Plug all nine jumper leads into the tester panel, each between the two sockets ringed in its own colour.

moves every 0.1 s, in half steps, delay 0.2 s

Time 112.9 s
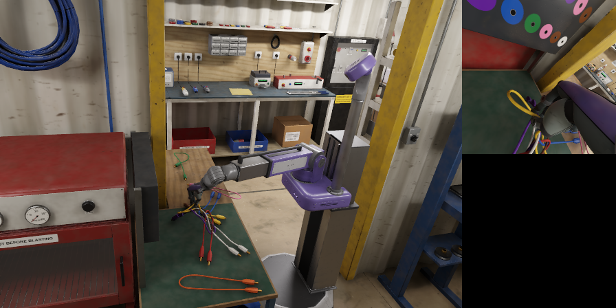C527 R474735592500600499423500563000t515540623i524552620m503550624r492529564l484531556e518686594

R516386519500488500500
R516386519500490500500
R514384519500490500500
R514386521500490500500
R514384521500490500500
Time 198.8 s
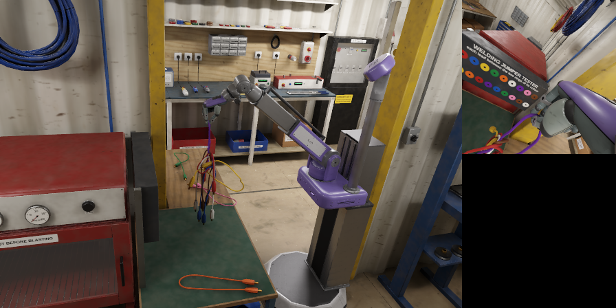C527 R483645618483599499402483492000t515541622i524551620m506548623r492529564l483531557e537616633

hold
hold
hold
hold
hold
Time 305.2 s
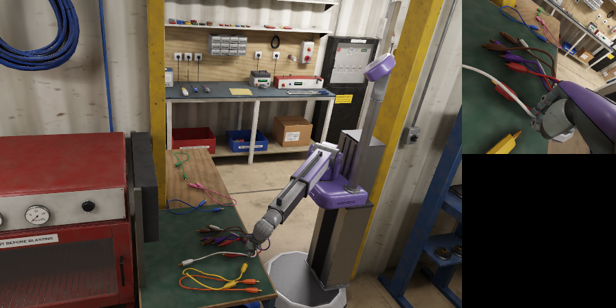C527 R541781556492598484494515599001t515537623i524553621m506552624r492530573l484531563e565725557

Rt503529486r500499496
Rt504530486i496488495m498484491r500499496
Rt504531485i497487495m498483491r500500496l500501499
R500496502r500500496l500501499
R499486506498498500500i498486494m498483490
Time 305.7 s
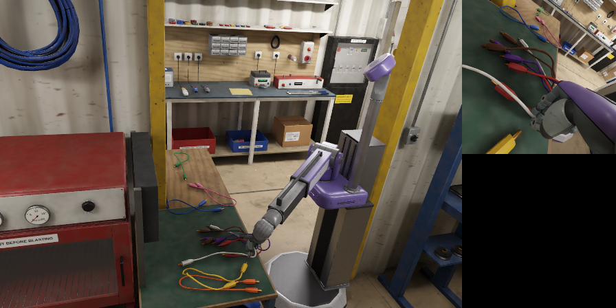C527 R541781556492598484494515599000t514537623i522553621m506551624r492528568l483530558e565725557

R495472511500496502500r500500497
R488448521500494504500l501500500
R483426532501492506500t504532484
R478402542503488508500m497482490r500501498
R473386549505484512500
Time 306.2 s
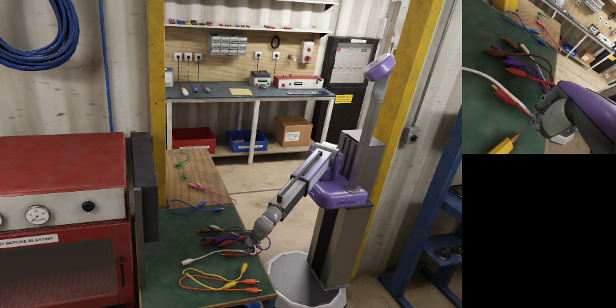C527 R540774558491598484490515598000t515537623i525552620m507551624r492528565l483531557e565717561

R471376549505480514500
R470378547505480514500
R472372545504480516500
R472370541504482516500
R475368535504482516500
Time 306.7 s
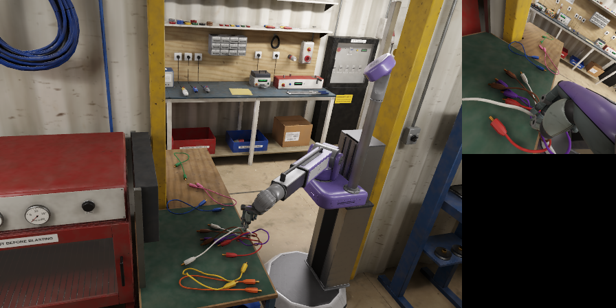C527 R532745569484598485474510596000t515537623i525552620m506551624r492529564l483531556e566693573

R475368529504482516500
R478368524502484516500
R480366520501484514500
R483366514499484512500
R485364508499486510500
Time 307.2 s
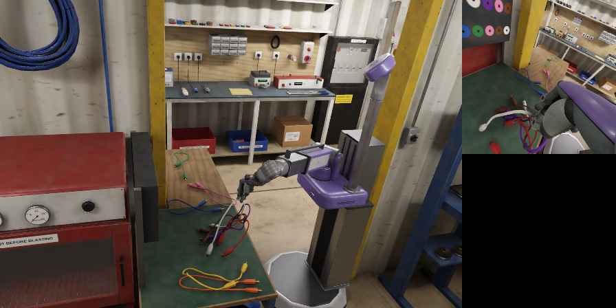C527 R526712577474595484459504591000t515537623i525552620m506551624r492529564l483531556e568668581

R484362504499486510500
R486362499499486508500t505532484
R488366497499488508500
R489366493499488506500
R489364491499488506500i495488495
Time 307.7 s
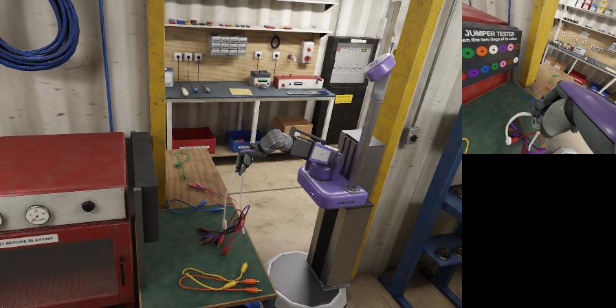C527 R521678577470593480447501585000t514537623i525551620m506551624r492529564l483531556e568640584

R491366491499488506500
R493380491498490504500t505532484
R495398490498492502500
R497428494498494502500
R500454498498496502500i498487494
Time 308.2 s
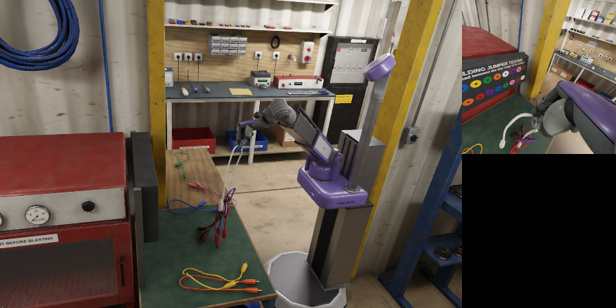C527 R519646574469592476439500579000t513538623i522551620m506551624r492529564l483531556e567614582

R500476502
hold
hold
R502498504
hold
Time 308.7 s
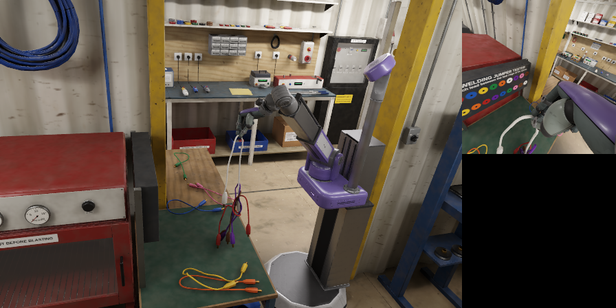C527 R518638573468591475437500578000t513538623i522551620m506551624r492529564l483531556e567608582

hold
hold
hold
hold
hold
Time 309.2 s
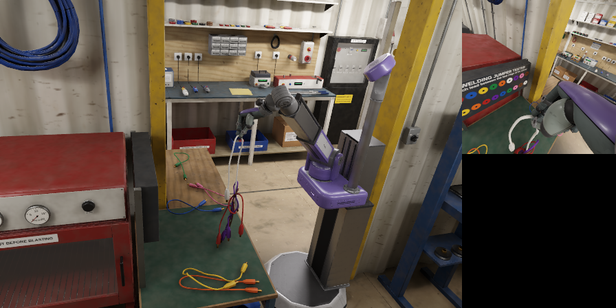C527 R518638573468591475437500578000t513538623i521551620m506551624r492529564l483531556e567609582

hold
hold
hold
hold
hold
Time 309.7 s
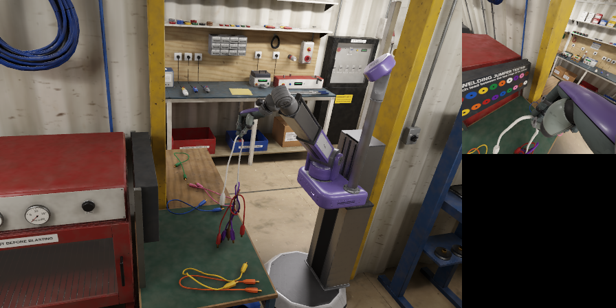C527 R518638573468591475437500578000t513538623i521551620m506551624r492529564l483531556e567609582

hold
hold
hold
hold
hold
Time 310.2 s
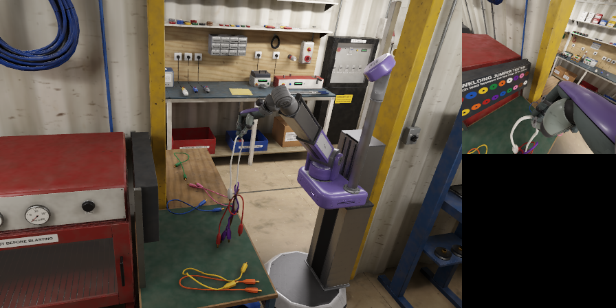C527 R518638573468591475437500578000t513538623i521551620m506551624r492529564l483531556e567609582

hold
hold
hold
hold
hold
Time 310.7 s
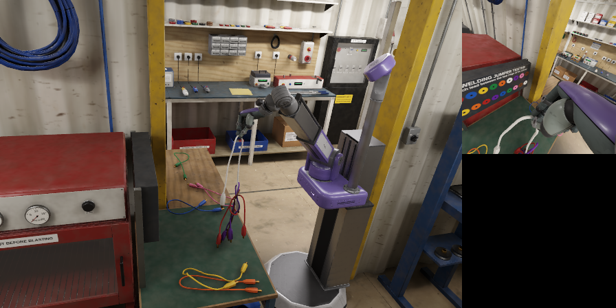C527 R518638573468591475437500578000t513538623i521551620m506551624r492529564l483531556e567609582

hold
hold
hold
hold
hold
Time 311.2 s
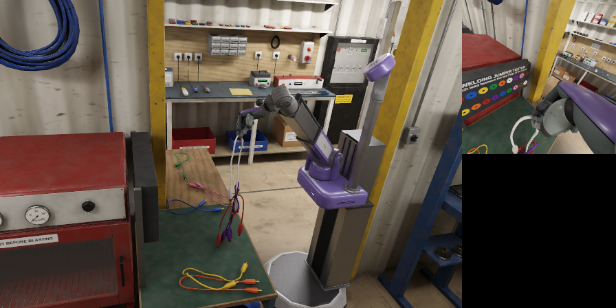C527 R518638573468591475437500578000t513538623i521551620m506551624r492529564l483531556e567609582

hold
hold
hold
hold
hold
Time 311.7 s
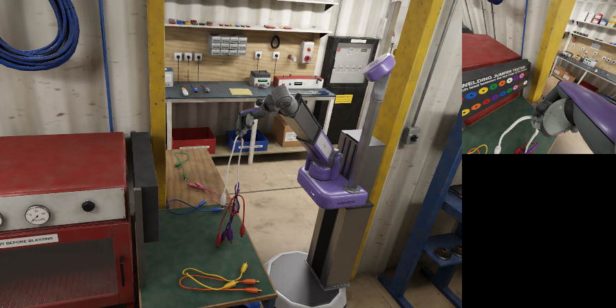C527 R518638573468591475437500578000t513538623i521551620m506551624r492529564l483531556e567609582

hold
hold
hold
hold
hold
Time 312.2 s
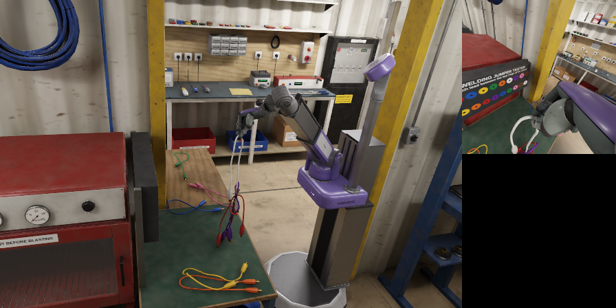C527 R518638573468591475437500578000t513538623i521551620m506551624r492529564l483531556e567609582

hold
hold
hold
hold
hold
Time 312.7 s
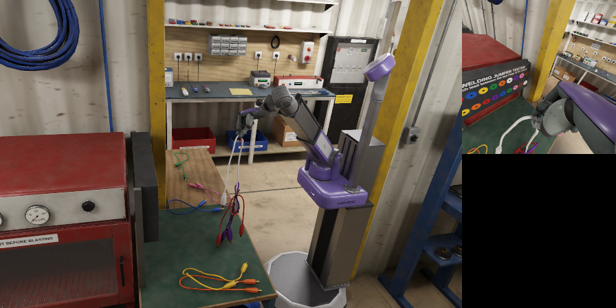C527 R518638573468591475437500578000t513538623i521551620m506551624r492529564l483531556e567609582

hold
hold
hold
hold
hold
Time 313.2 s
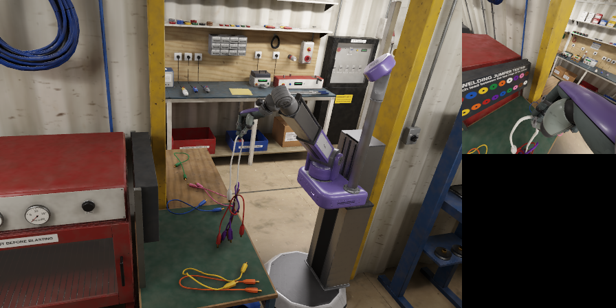C527 R518638573468591475437500578000t513538623i521551620m506551624r492529564l483531556e567609582

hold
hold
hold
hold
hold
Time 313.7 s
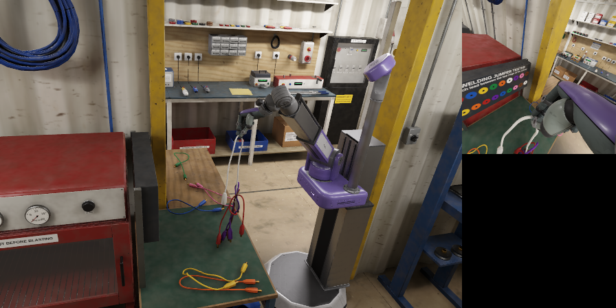C527 R518638573468591475437500578000t513538623i521551620m506551624r492529564l483531556e567609582

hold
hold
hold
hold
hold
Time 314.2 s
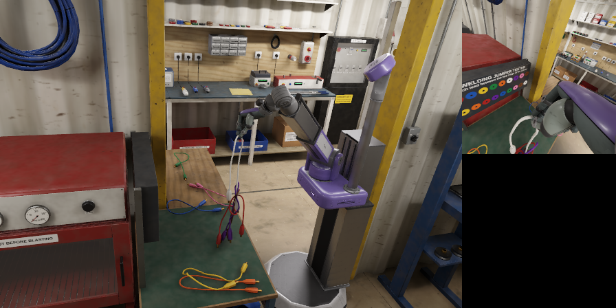C527 R518638573468591475437500578000t513538623i521551620m506551624r492529564l483531556e567609582

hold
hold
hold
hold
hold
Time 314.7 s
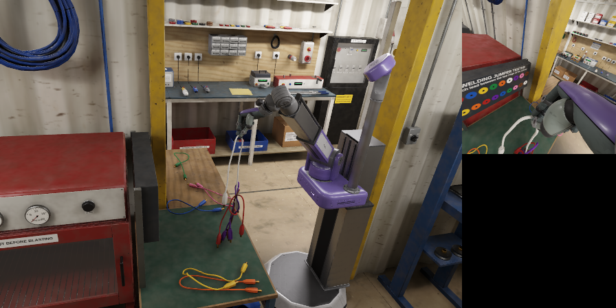C527 R518638573468591475437500578000t513538623i521551620m506551624r492529564l483531556e567609582

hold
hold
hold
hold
R485602508t506535480i498485493m498480488
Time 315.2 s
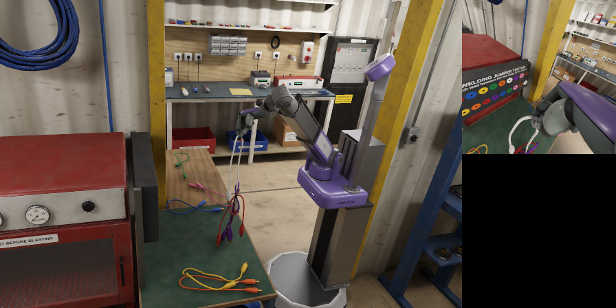C527 R518638573468591475437500578000t513538623i521551620m506551624r492529564l483531556e567609582

R469700511t507538478i498484493m498479487
R455712512502500498500t507539477i497484492
R449630513m497478487
R447440513502500496500
R447306513504500496500
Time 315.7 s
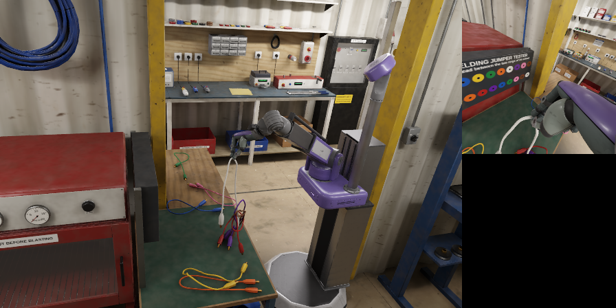C527 R511671574469592475437500578000t514538623i523549619m506551625r492529564l483531556e560640584

R449426515504500496500
R453628515504500496500
R451554515504500496500
R453352515504500496500
R463316516502500496500t507540476
